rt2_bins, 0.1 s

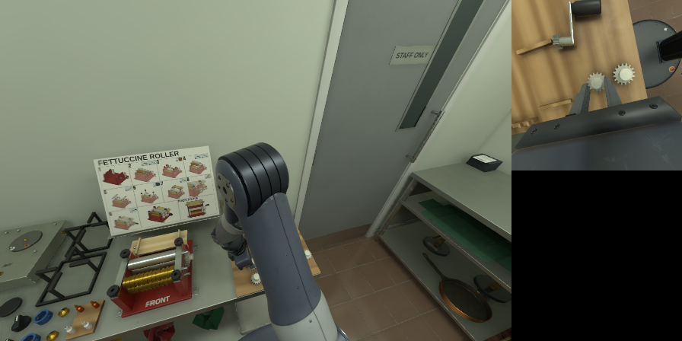R 385 59 48, 0 -34 -94, -100 -1 0, 29. Base. Camera 25 132 749, 78 -20 -59, -25 -97 0

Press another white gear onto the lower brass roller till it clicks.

0 128 127 124 128 128 128 232 128 128 128
